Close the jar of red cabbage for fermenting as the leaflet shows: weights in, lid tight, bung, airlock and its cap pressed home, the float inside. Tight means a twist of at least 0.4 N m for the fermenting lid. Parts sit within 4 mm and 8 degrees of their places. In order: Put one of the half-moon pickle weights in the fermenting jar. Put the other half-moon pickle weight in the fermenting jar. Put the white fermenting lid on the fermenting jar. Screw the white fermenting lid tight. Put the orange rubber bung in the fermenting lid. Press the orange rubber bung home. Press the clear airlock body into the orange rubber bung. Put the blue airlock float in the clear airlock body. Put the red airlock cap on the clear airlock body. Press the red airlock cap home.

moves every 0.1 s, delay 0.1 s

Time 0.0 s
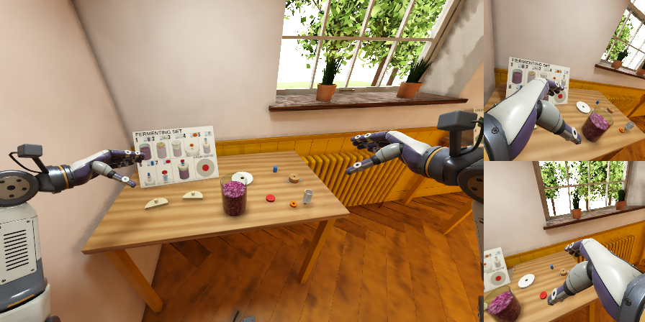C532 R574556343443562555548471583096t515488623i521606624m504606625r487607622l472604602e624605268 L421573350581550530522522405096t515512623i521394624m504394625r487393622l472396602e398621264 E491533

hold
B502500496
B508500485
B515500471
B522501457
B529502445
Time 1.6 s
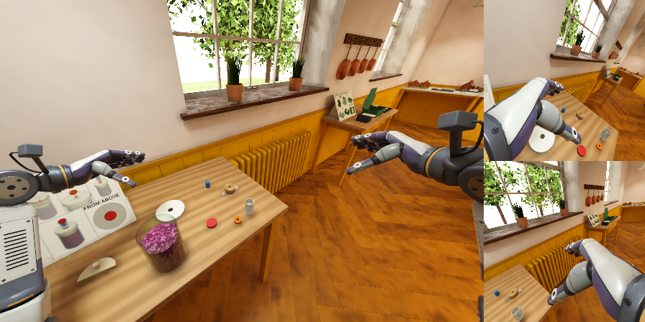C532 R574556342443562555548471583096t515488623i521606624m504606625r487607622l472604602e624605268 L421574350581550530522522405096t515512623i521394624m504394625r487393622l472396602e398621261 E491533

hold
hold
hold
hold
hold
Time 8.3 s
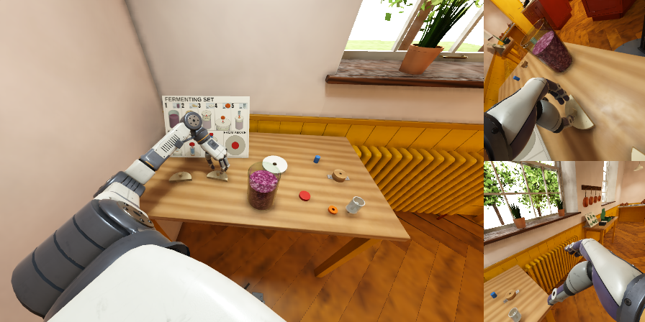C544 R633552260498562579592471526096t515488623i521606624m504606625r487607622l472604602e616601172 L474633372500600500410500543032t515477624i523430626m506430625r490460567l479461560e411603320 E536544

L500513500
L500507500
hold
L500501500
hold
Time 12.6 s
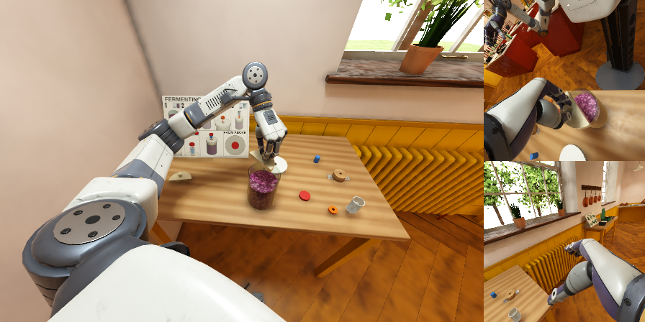C544 R633552260498562579592471526096t515488623i521606624m504606625r487607622l472604602e616601172 L521590346499600500452500588008t515467624i524444626m506445625r490458556l478458551e443575348 E536544

L504509498
L501503500
hold
hold
hold
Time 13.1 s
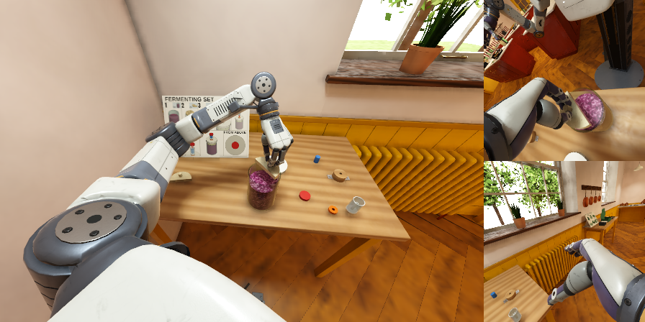C544 R633552260498562579592471526096t515488623i521606624m504606625r487607622l472604602e616601172 L524595345500600500456500590008t515467624i524444626m506445625r490458556l478458551e445578348 E536544

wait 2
L500501500498500501500
L501503500496499503500
L502504501495499503500
L501504501
L500505500
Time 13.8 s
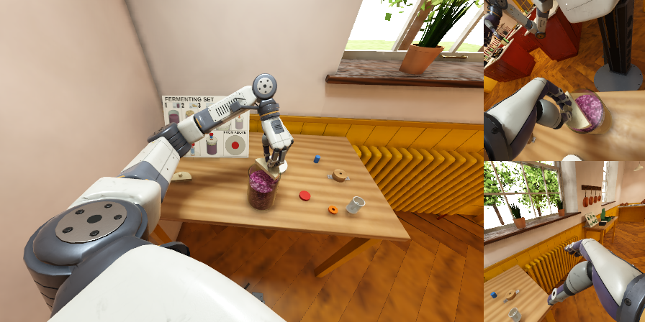C544 R633552260498562579592471526096t515488623i521606624m504606625r487607622l472604602e616601172 L524596345497600496455503589008t515467624i524444626m506445625r490458556l478458551e447578348 E536544

L499505499
L500505500
L500505500
L500505500
L500504500
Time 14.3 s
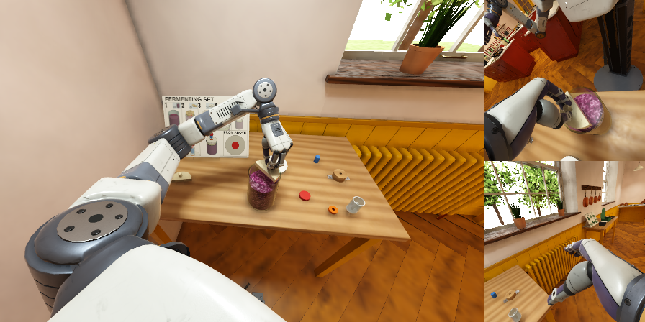C544 R633552260498562579592471526096t515488623i521606624m504606625r487607622l472604602e616601172 L524599345497600495455503589008t515467624i524444626m506445625r490458556l478458551e446580348 E536544

L500504500
L500505500
L500505500
L501505500
L501504500
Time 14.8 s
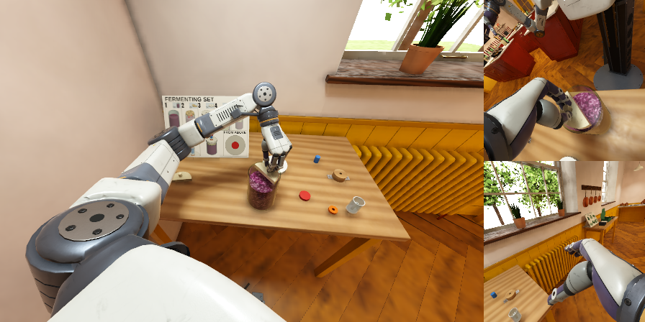C544 R633552260498562579592471526096t515488623i521606624m504606625r487607622l472604602e616601172 L524601345497600495455503589008t515467624i524444626m506445625r490458556l478458551e446581347 E536544

L501504500
L500504501
L500505501
L501505500
L501505500
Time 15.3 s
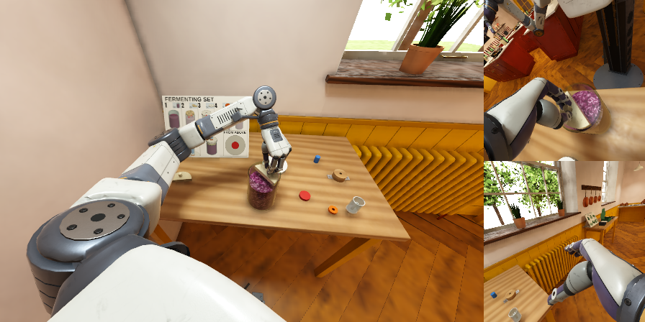C544 R633552260498562579592471526096t515488623i521606624m504606625r487607622l472604602e616601172 L524604345497600495455503589008t515467624i524444626m506445625r490458556l478458551e446582347 E536544

L501505500
L500504500
L500504500
L500504501t501489497i499508497r500499500
L501505500
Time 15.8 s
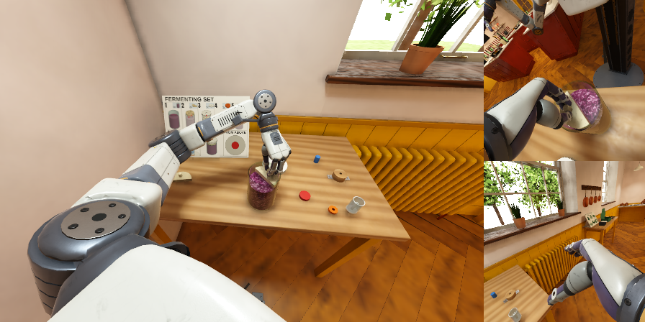C544 R633552260498562579592471526096t515488623i521606624m504606625r487607622l472604602e616601172 L525607345497600495455503589008t515467624i524444626m506445625r490458556l478458551e446583347 E536544

L501505500
L500503500
L500501500
hold
hold
L500501500t501494499i499504499m500502499
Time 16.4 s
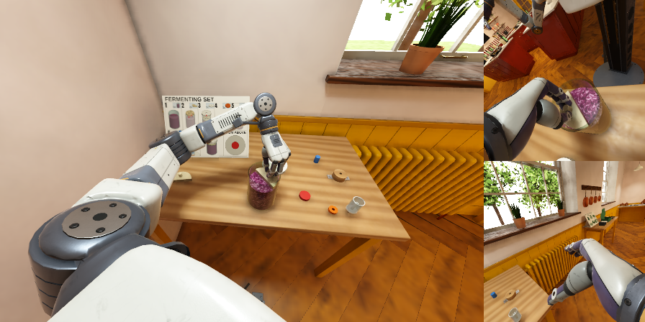C544 R633552260498562579592471526096t515488623i521606624m504606625r487607622l472604602e616601172 L525609345497600495455503589008t515468624i525444626m506445625r490457556l478458551e446584346 E536544

Lt501500500i500500501m500501500
Lt500502500i500498500m500498500
Lt500504500i500496500m500496500
Li500496499m500496500
hold
Lt500499500i500496500m500496500r500501502l500501501
hold
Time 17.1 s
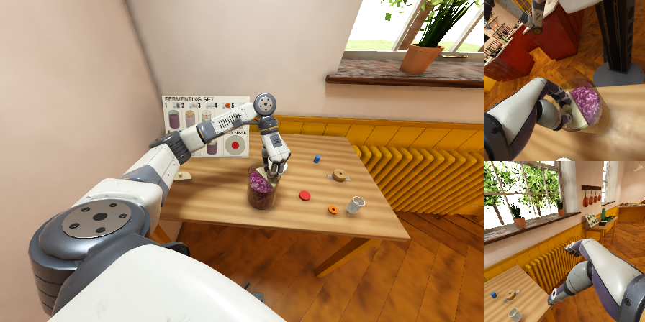C544 R633552260498562579592471526096t515488623i521606624m504606625r487607622l472604602e616601172 L525609345497600495455503589016t515471624i525440626m506440626r490457556l478458551e446584346 E536544

Lm500496500l500500501
Lr500500501l501500501
Lt500499500
hold
Lm500497501
L501493500t500507500i499492499m499488500r500500502l500501502
L501482500m499486500r500500503l500501504
L495469501500499500500m499487500r500502506
